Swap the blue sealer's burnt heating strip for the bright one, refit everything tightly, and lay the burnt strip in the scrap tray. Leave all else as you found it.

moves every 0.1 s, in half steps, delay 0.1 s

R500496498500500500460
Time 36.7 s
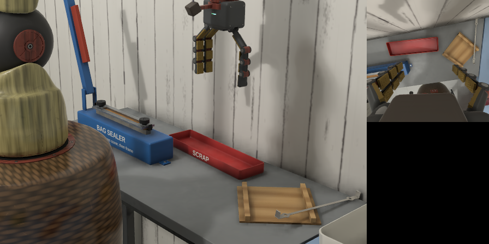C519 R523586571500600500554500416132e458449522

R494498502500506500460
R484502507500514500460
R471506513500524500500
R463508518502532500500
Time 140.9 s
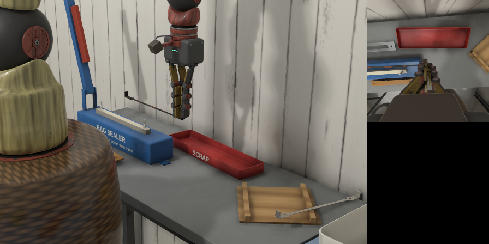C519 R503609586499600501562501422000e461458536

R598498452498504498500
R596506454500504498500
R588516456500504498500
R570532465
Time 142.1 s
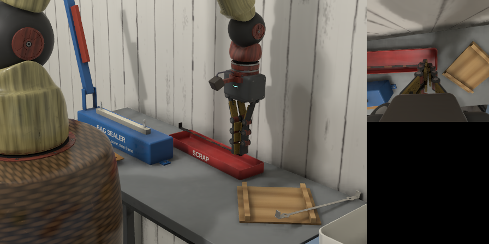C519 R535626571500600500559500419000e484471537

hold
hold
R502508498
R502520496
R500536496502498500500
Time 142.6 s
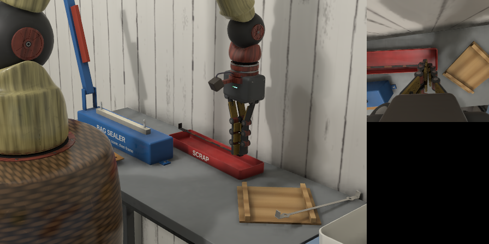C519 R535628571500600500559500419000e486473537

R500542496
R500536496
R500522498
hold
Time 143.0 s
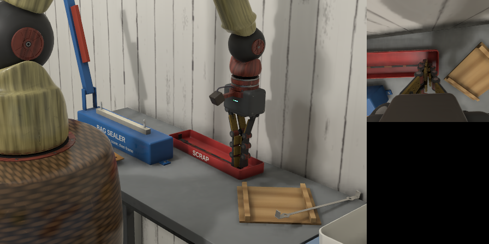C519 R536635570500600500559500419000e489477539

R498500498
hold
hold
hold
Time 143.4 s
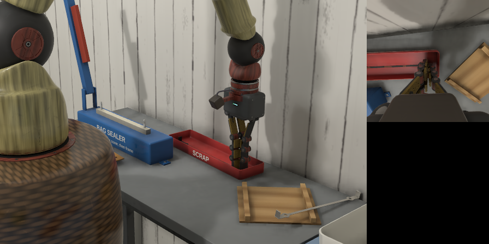C519 R536637570500600501559500419000e489478539

R500498498500500500510
R500498498500500500506
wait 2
R498496496
hold
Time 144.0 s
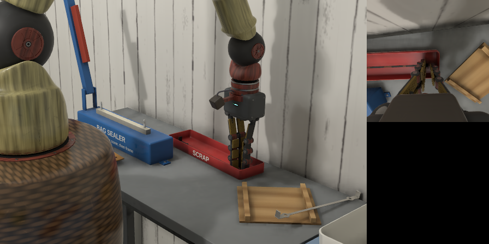C519 R536637571500600500559500419012e489478540

R498488498
R500478498
R504458494
R509438486
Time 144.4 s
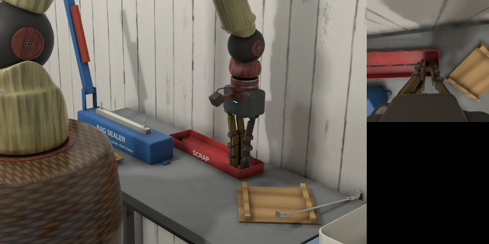C519 R535634570500600500559500419012e489477539

R524436467500502500514
R543454436
R560480411
R571492403
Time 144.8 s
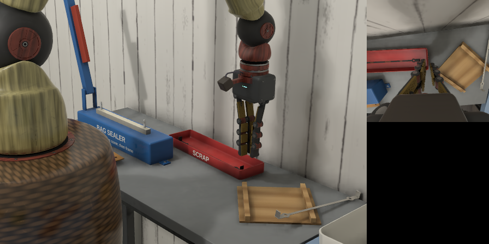C519 R541624562500600501559500419015e486470532

R571498403
R569498403498502500500
R569498403
R567498403
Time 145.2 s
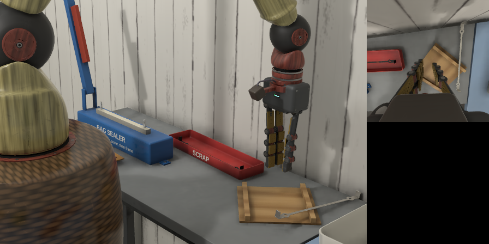C519 R557624540499600501558501418026e495472519

R566500407498502498500
R560506413
R547512432
R526522461
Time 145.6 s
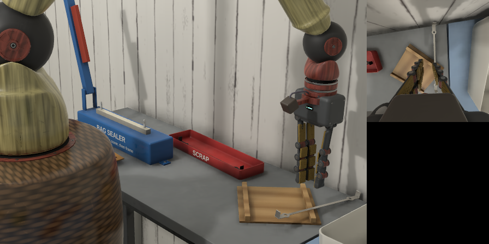C519 R569625524499600501557501418026e500475512

R507520486
R498510500
hold
hold
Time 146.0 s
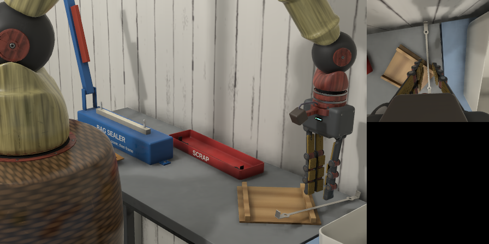C519 R571628520500600500557500418026e504478510

hold
hold
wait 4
R496496504
hold
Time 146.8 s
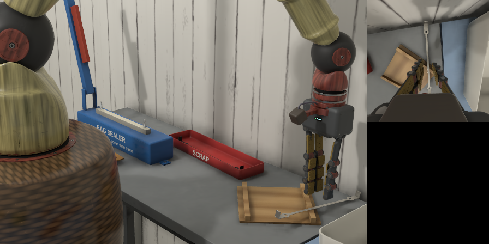C519 R571628521500600500557500418026e504478510

hold
hold
R486498493500500502490
R475502483498500506500
R457508470494498508500
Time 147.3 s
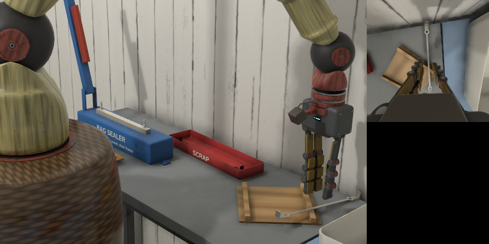C519 R569629520499600500557500418026e504478510

R452510464492498510500
R454512466492498510500
R465514474494500508500
R479518487
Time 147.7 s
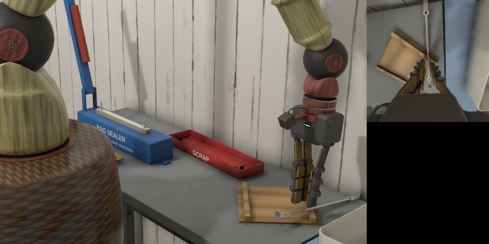C519 R561631513493600495558500419016e504478508

R488518495
R496510500
hold
hold
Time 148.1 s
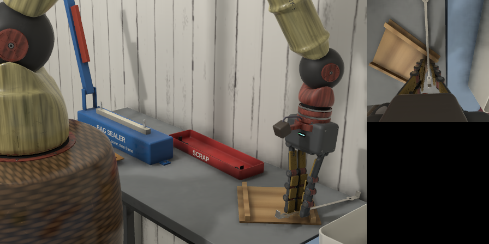C519 R559635512491599494558500418016e505480508

R496496500500498500484
hold
R498496502500500500500
hold
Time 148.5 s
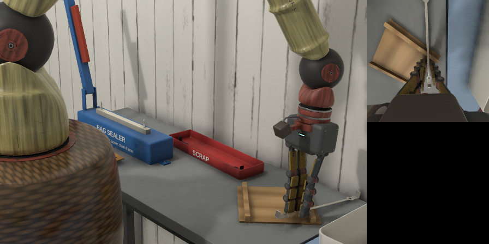C519 R559635512491599494558500419010e505480508

hold
hold
hold
hold
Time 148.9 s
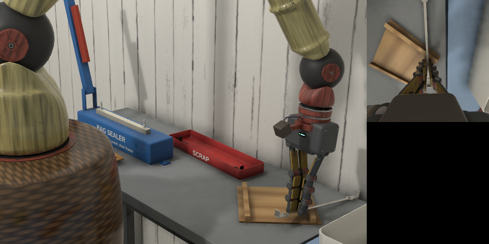C519 R559635512491599494558500419005e505480509

hold
hold
hold
hold
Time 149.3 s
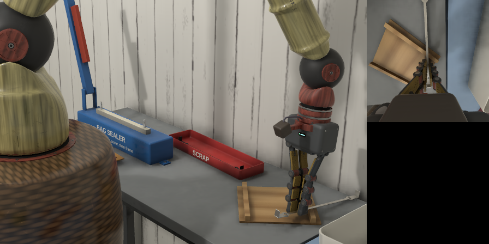C519 R559635512491599494558500419004e505480509

R496484498
R494470496500498500500
R490444494502490496500
R484426493506482494500
R478410499510472490500
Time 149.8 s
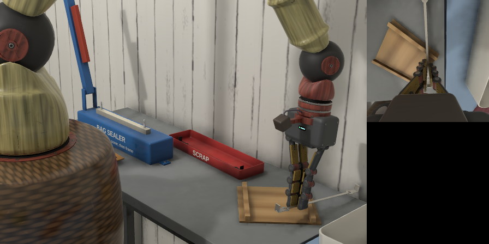C519 R558628512493600495562500421004e498473507

R472412509510468490500
R459428528506464492500
R444450549504464498500
R431474569502462500500
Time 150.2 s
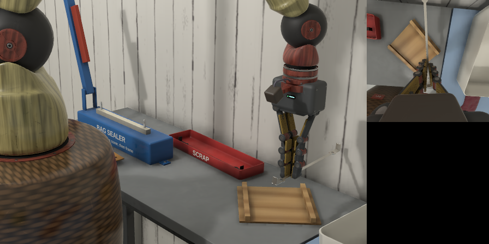C519 R551612515500600500578500438004e483461507

R426488581500464500500
R422496584500464500500
R422496584502466502500
R422498584502466502500
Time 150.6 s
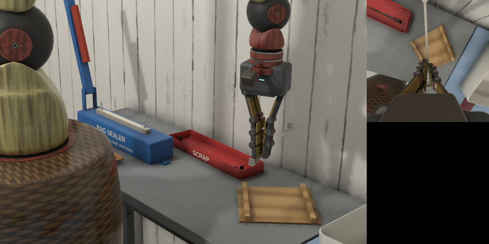C519 R537610531501600499591499459004e474457514

R424498585502466502500
R422498582502464502500
R422496582502464502500
R422498582502466502500
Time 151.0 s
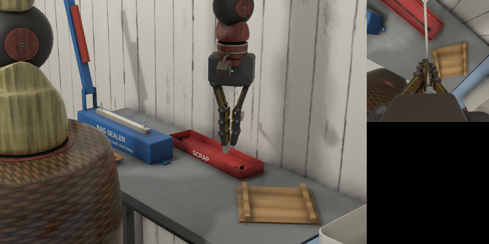C519 R522610548500600499599499483004e466456520

R424498585502466500500
R424498585502466502500
R424498585502464502500
R424498585502466502500
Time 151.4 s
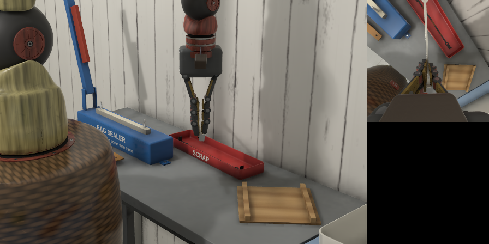C519 R506610566501600499600499507004e460455528

R424496583504466502500
R424496583504466502500
R426496585502464502500
R426498585502464502500
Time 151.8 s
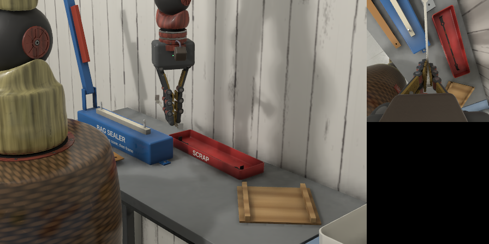C519 R493610581501600500596499528004e455455533

R426498585502466502500
R426500581502466502500
R430500577502464502500
R443506561502470502500
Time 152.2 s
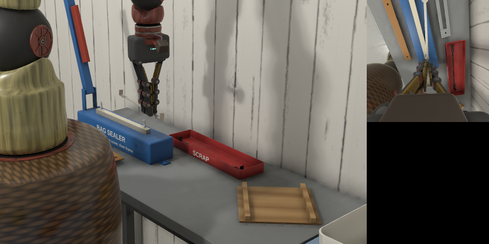C519 R477610600501600499584500554004e448458544

R458512544502478502500
R479518523502488502500
R494518508
R500510498
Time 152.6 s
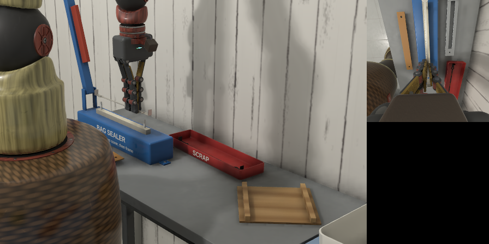C519 R469613609500600499576500564004e446460549

hold
R498496498
hold
hold
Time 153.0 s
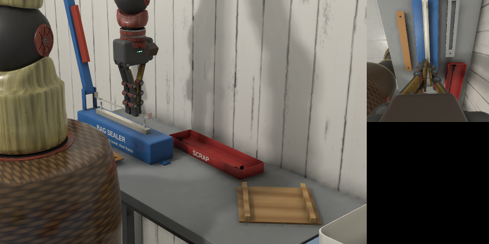C519 R469614609500600500576500565004e447461550

hold
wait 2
R500496496
R502496494
hold
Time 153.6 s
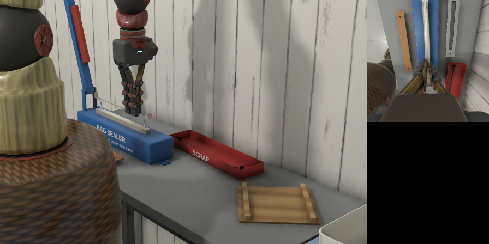C519 R469614609500600500576500565004e447461550

hold
hold
hold
R500502498
R500506496
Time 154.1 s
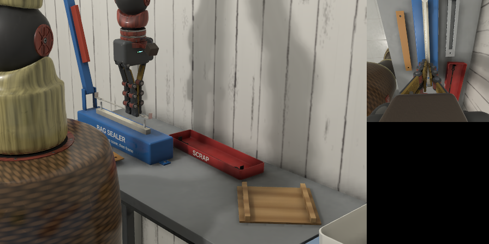C519 R470614608500600500576500565004e447461550

R500510496
R500508496
R500508498
R500508498
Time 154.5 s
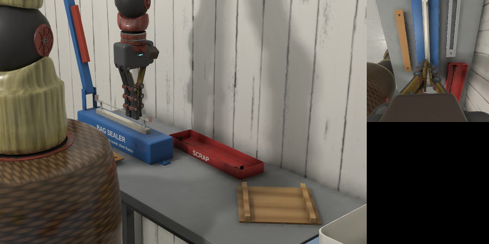C519 R470617608500600500576500565004e448462551

R500510498
R500510496
R498510496
R498508496
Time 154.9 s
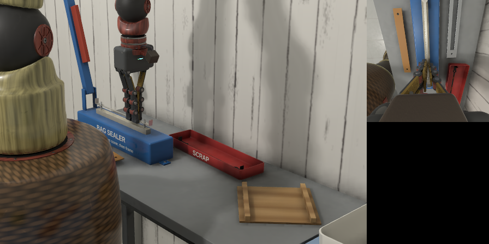C519 R470619608500600500576500565004e448464552

R500504498
R500500498
hold
hold
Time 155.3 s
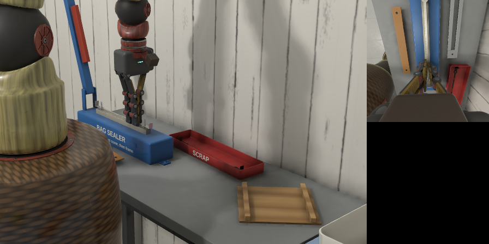C519 R470621608500600500576500565004e449465553

R500496496500500500510
R500496496500500500509
hold
hold
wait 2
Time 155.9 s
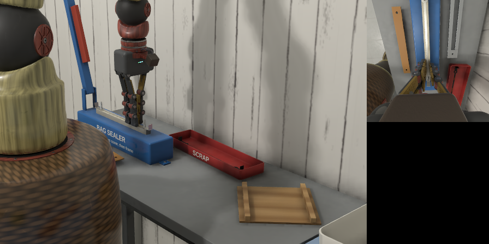C519 R470621608500600500576500565013e449464553

R498494498
R498484498
R492470498500500498526
R476456495
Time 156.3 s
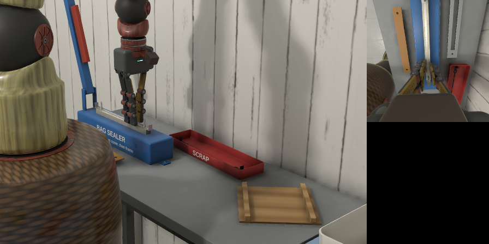C519 R470619608500600500576500565015e448464553

R450454490
R423466486
R403492483
R401522485500500502500
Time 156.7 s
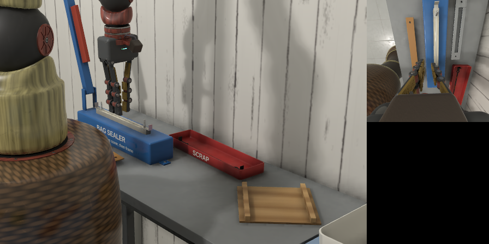C519 R458612607501600500576499565023e442459547

R416548488
R444570489
R472574493
R492558496
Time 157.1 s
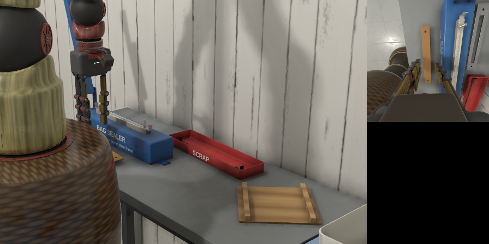C519 R443625605501600500576500565041e435464554

R498536496
hold
R498502496
hold
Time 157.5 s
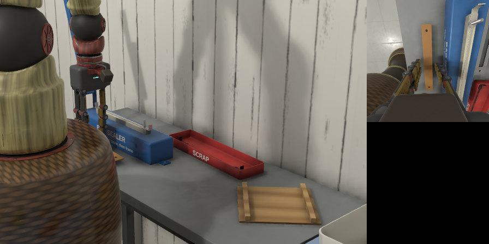C519 R443630605500600500576500564041e436467557

R500498498
hold
hold
hold
R500504498
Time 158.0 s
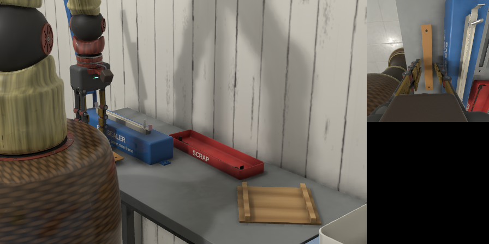C519 R443630605500600500576500565041e436467558

R500512498
R500520498
R500520500
R500518498
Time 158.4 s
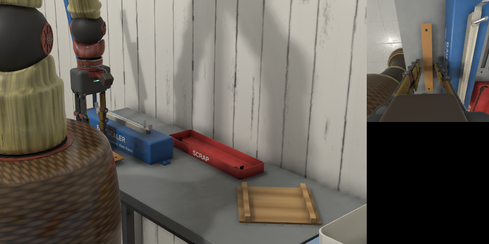C519 R443633605500600500576500565041e436469559

R500514498
hold
hold
hold
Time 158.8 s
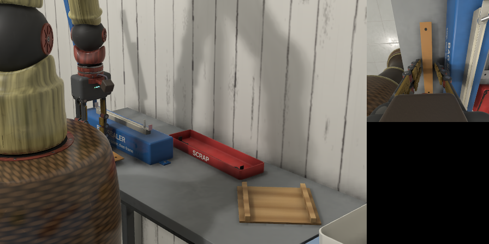C519 R443636605500600500576500565041e436472562

R500496496500500500481
hold
R500498498
hold
hold
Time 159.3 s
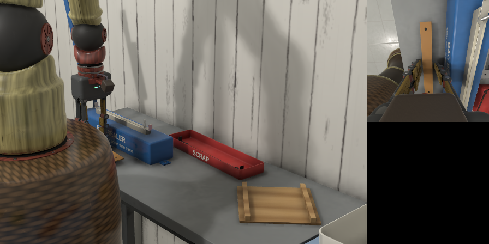C519 R443636605500600500576500565038e436471562

R498496498
hold
hold
R500496496502500500492
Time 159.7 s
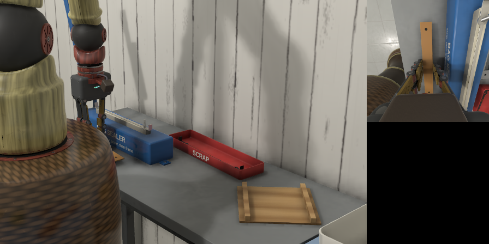C519 R443636605500600500576500565028e436472562

hold
R500496498500500500500
hold
hold
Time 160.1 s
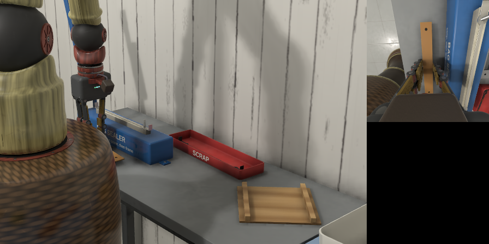C519 R443636605500600500576500565027e436471562

R498498496500500500504
hold
hold
R500496498
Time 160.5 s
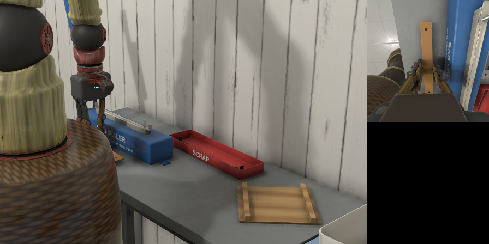C519 R443636605500600500576500565027e436471562

hold
hold
R500486498
R500472498
R500450498
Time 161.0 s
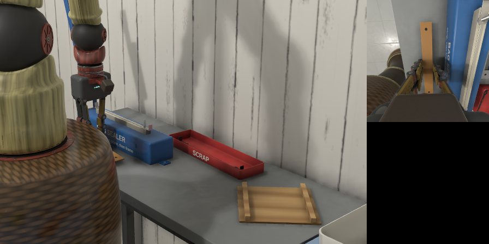C519 R443635605500600500576500565027e436470560

R500432498
R500412498
R500400498
R508394504
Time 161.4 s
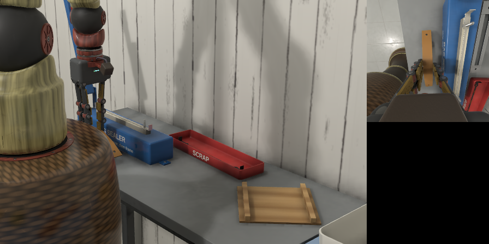C519 R443623605500600500576500565027e435463553

R519400515
R540424534
R560452551
R571488561
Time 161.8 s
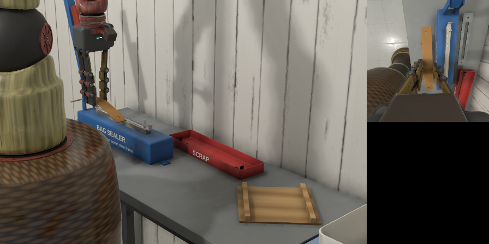C519 R449603609500600500576500565027e436455543

R567516557
R542538534
R517542513
R502538498
